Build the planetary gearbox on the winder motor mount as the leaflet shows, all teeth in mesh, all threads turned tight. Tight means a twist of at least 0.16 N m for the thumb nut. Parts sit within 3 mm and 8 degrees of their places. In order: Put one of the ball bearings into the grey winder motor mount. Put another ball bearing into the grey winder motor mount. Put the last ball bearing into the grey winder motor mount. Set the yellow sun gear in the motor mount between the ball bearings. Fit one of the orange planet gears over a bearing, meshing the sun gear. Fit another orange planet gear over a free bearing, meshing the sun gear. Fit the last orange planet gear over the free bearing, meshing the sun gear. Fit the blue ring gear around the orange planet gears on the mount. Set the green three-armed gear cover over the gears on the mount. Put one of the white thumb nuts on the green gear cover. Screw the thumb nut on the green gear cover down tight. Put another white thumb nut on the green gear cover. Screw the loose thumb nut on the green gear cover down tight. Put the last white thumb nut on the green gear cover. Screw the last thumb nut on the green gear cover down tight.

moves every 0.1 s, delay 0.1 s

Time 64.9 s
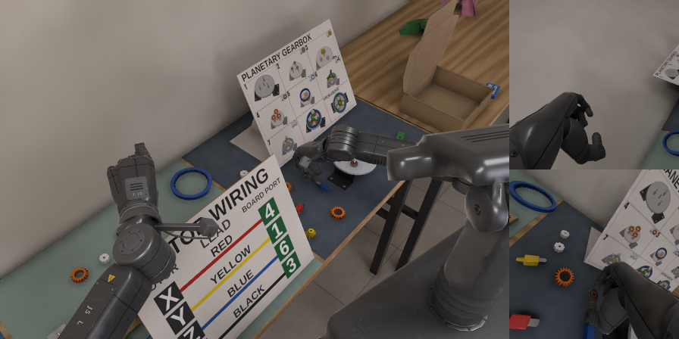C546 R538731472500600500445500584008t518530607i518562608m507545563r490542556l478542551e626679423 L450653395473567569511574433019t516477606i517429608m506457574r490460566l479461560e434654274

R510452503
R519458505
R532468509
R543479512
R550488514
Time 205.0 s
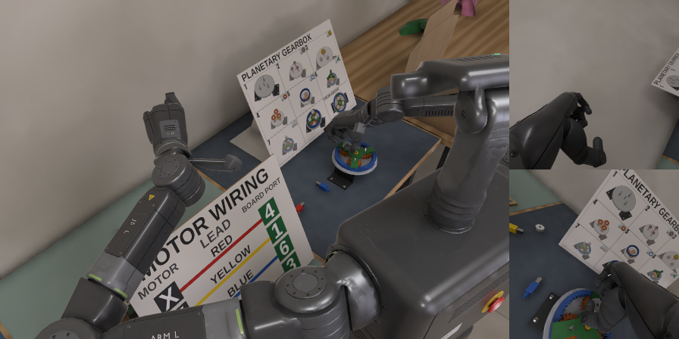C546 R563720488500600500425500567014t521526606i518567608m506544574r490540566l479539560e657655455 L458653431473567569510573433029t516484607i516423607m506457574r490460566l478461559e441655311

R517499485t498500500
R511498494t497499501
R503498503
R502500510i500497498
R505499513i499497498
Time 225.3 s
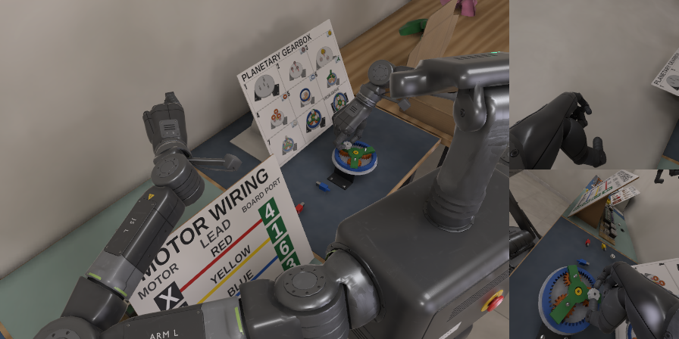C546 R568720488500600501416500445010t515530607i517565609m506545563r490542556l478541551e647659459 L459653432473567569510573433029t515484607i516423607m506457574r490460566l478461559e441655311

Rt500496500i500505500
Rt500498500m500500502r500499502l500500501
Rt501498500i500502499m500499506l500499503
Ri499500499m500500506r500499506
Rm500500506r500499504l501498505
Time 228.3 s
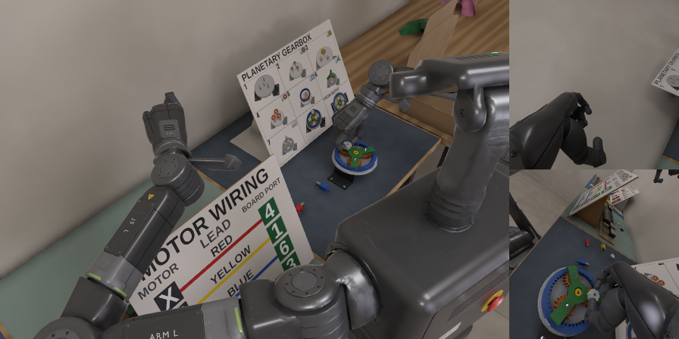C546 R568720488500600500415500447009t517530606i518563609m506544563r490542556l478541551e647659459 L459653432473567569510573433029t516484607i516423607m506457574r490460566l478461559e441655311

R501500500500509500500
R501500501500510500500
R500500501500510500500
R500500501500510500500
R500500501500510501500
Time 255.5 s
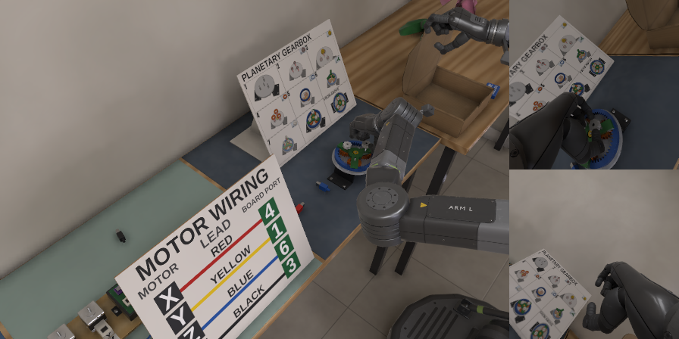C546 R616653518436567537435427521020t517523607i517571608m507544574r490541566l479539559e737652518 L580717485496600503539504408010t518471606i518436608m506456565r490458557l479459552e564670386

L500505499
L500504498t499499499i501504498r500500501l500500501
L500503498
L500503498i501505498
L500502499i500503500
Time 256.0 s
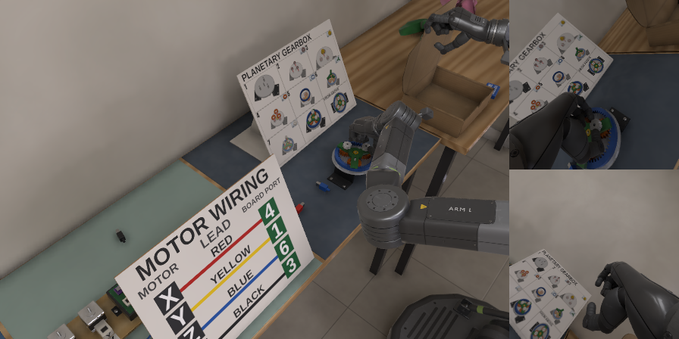C546 R616653518436567537436427521020t517523607i517571608m507544574r490541566l479539559e737652518 L580719485496600503539504408010t517471606i518437607m506456565r490458558l478459553e565671385

L500499499t500498499i501504499r499500499l500500499
Lm500500499
Lr500499498
Ll500499499
Lm500499499
hold
Lt500497498i500505498
L500500499t500496498i500506498
L500501499t500495498
Li501507497
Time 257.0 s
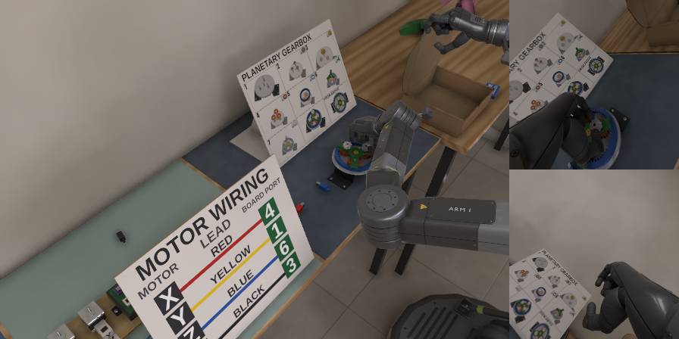C546 R616653518436567537436426521020t517523607i517571608m507544574r490541566l479539559e737652518 L580719485496600503539504408010t517470606i518437607m506455563r490457556l478458551e565671385

L500502499t501495497
L500503499
hold
hold
L500499499
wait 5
L500498499t501497498i501505498
L500496499t501498498i501504498
L500495499t501499499i501503499
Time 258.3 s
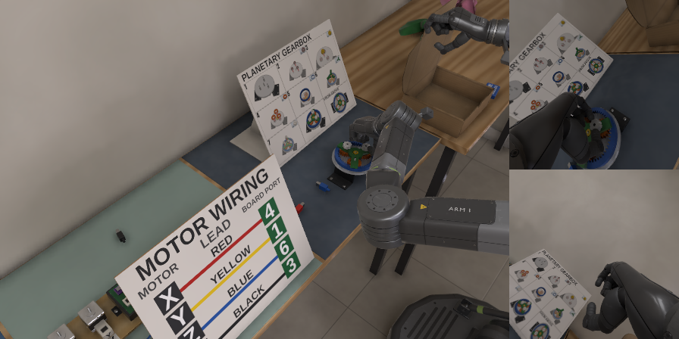C546 R616653518436567537436427521020t517523607i517571608m507544574r490541566l479539559e737652518 L580719485496600503539504408010t517470606i518437607m506455563r490457556l478458551e565671385

L500494499
Lt500498498i500504498m500501500
L500496499t500497498i500504498
Lt500495498i500505498
Lt500499501i500500502m500501511r500503510l501503508
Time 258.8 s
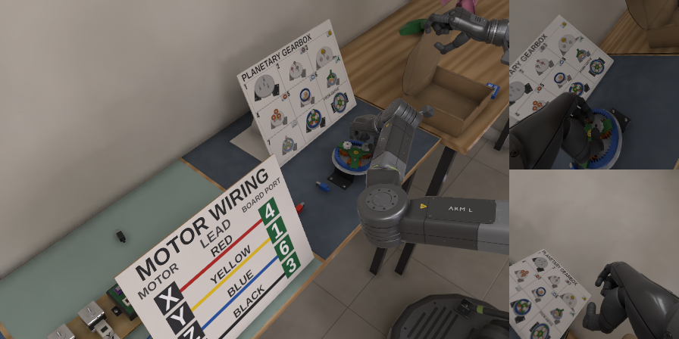C546 R616653518436567537436426521020t517523607i517571608m507544574r490541566l479539559e737652518 L580717485496600503539504408006t518469605i518441606m506455563r490457556l478458551e565670385

Lt500497502i500502503
Lt500497502i500502502
Li500504501
Lt500496500i501505500l500500501
Li501505500
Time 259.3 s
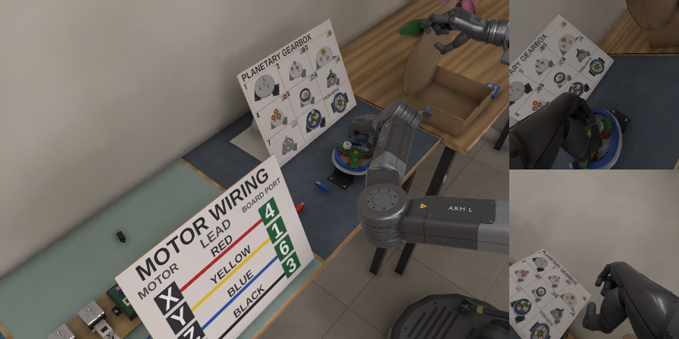C546 R616653518436567537435427521020t517523607i517571608m507544574r490541566l479539559e737652518 L580717485496600503539504408000t518464607i519444608m506456574r490460566l479461559e565670385

Lt500497500
Lt500497500
Lt500496500
Lt500499499i500502499
Lt500498498i500503498m500500499r500500498l500500499
Lm500500497r500500497l501500497
L499499499499500499500
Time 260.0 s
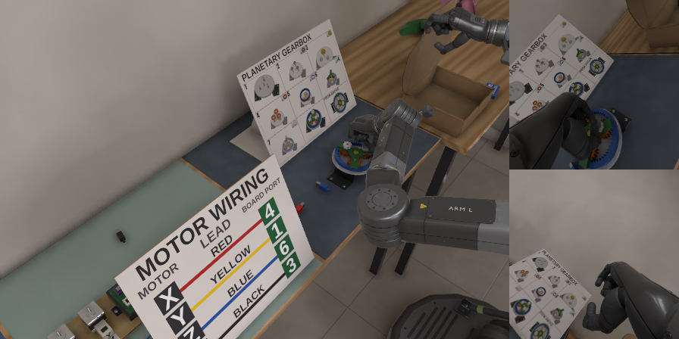C546 R616653518436567537435427521020t517523607i517571608m507544574r490541566l479539559e737652518 L580717485496600503539504408000t517460606i519449608m506456573r490460565l478461559e564670385

L497499500498500497500m500500497r500500497l501500497
L497499500497500497500m500500497l500499498
L498500500r500499498
L500501499
L500501498m500500499
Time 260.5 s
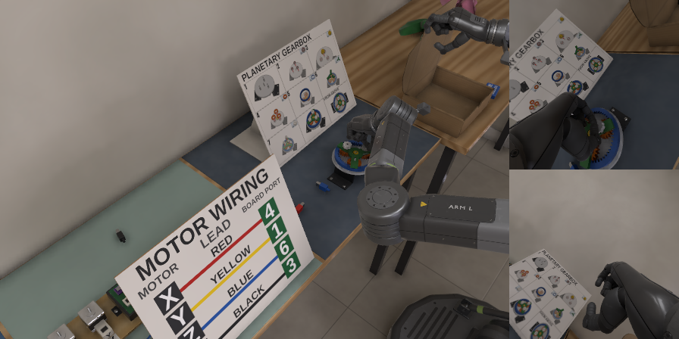C546 R616653518436567537435427521020t517523607i517571608m507544574r490541566l479539559e737652518 L579718485499600499539500408000t517460606i519449608m506456569r490459561l479460555e565670386

L500502498
hold
L500502499
L500499499
Lt500499499i500501499
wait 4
L500499498
hold
L500500498
hold
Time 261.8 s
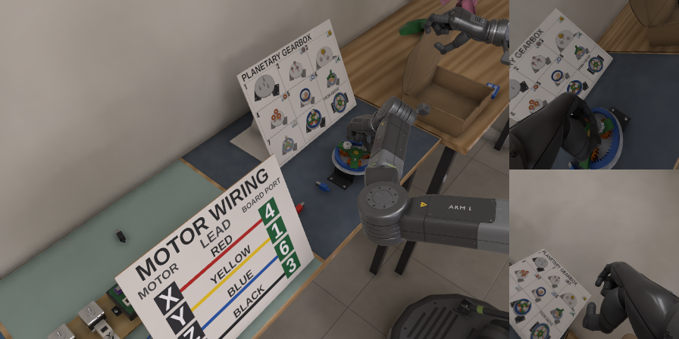C546 R616653518436567537436427521020t517523607i517571608m507544574r490541566l479539559e737652518 L579718485499600500539500408000t517461606i519449607m506456568r490459561l479460555e565670386

hold
L500501499
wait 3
Lt500499499i500500501
Lt500504500i499494501m500500502r500500501l500500501
Lt500511502i498485502r500501503l500501503
Lt500511499i498482501m500500502r500502503l500501504
Lt500511500i498484501m500500502r500501503
Lt500509501m500500504
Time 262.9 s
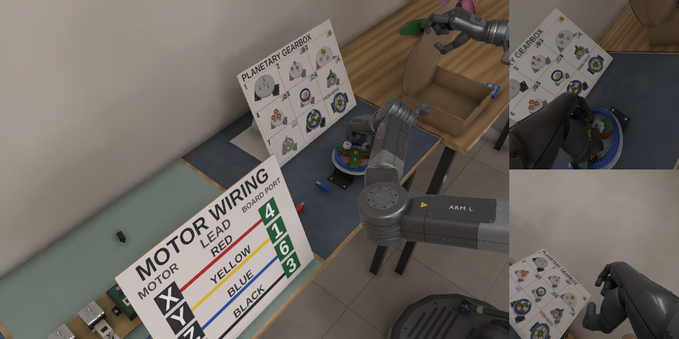C546 R616653518436567537436427521020t517523607i517571608m507544574r490541566l479539559e737652518 L579718485499600499539500408010t517470605i518435608m506456570r490460564l479461559e565670386

Li500498500
L500499498i500501500r500499501
Lt500499500i500502500
Lt500497500i500502500
hold
hold
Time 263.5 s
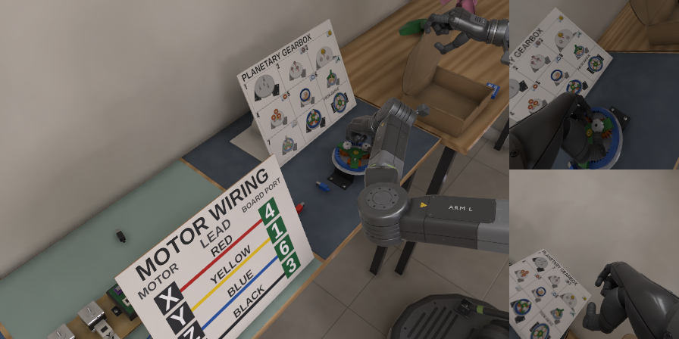C546 R616653518436567537436427521020t517523607i517571608m507544574r490541566l479539559e737652518 L579719485499600499539500408017t517476606i517431608m506456574r491460566l479461559e565670386

L500499499500501499500
L501499499500504499500
L500499498501508500500
L500499498501513500500
L501500498500517500500
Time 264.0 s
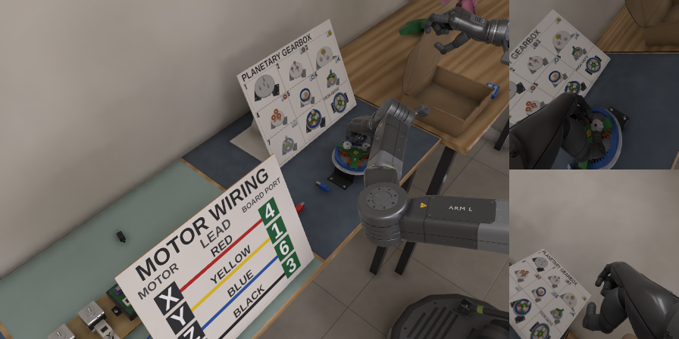C546 R616653518436567537436427521020t517523607i517571608m507544574r490541566l479539559e737652518 L579719485500600500534500406015t517474607i517432607m506456574r491460566l479461559e565670386

L501500499500518500500
L501500499501518500500
L501499499501518499500
L501499499500519499500
L501499499500519500500
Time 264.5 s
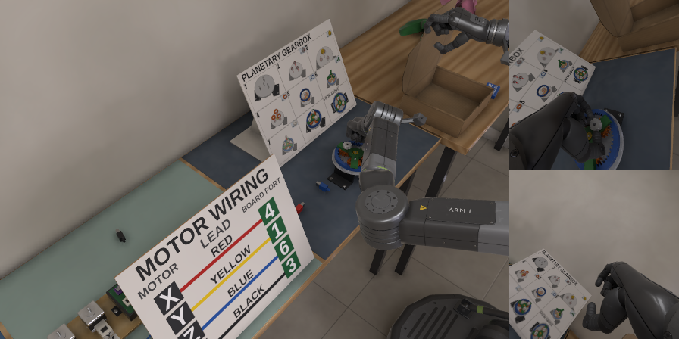C546 R616653518436567537436427521020t517523607i517571608m507544574r490541566l479539559e737652518 L580719485500600500506500400015t517474607i517432607m506456574r491460566l479461559e563669383

L501500499500517500500
L501499499501514500500
L501499498501510500500
Le499497500
hold
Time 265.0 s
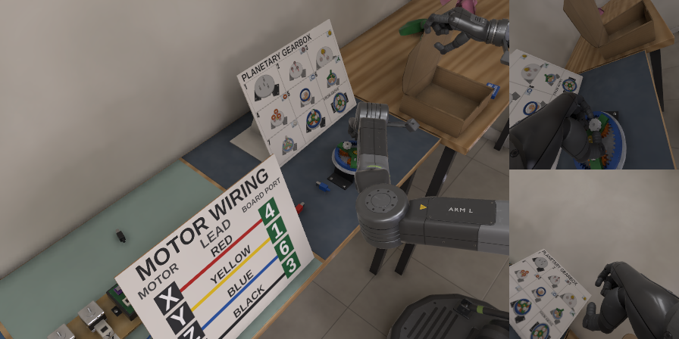C546 R616653518436567537435427521020t517523607i517571608m507544574r490541566l479539559e737652518 L580719485500600500480500402015t517474607i517432607m506456574r491460566l479461559e564669384

hold
hold
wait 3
L500500499
hold
hold
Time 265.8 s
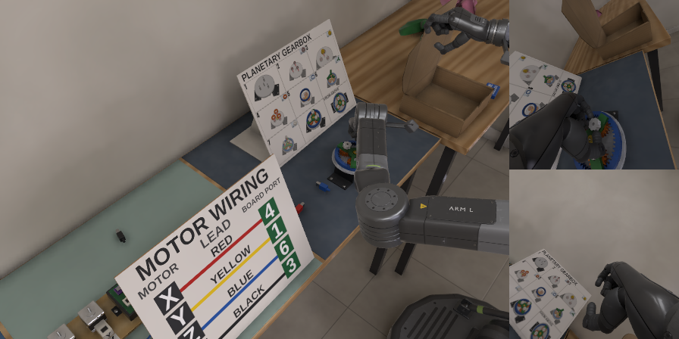C546 R616653518436567537435427521020t517523607i517571608m507544574r490541566l479539559e737652518 L580720485500600500479500402015t517474607i517432607m506456574r491460566l479461559e563668384

hold
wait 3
L500499495t500501500
L500498493t500499499i501503499m500500499r500500499l500500499
L503498491t500499500i500501500m500500501r499500500l501500500
L507498491t500499499i500502499m500501500
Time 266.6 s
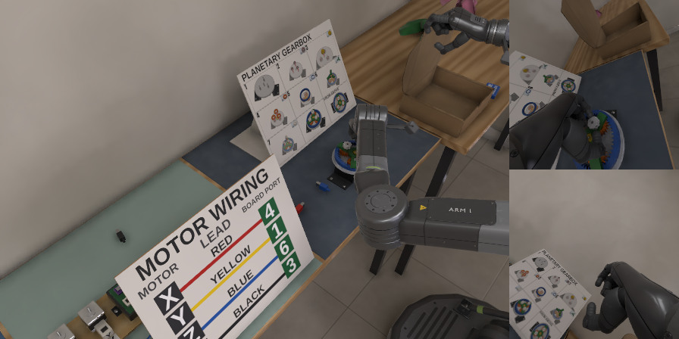C546 R616653518436567537435427521020t517523607i517571608m507544574r490541566l479539559e737652518 L580720484500600500479500402015t517474606i517432608m506456574r490460566l479461559e563668383

L508499489t500497499i501506498m500500498r500500498l500500499
L506500489499500500500t500494498i501510496m500500497r500500497l500500497
L504500498m500500497
L503500509t500495499i501509497m500500497r500500497l501499497
L503499519t500504502i499497502m500500502r500500502l500500502
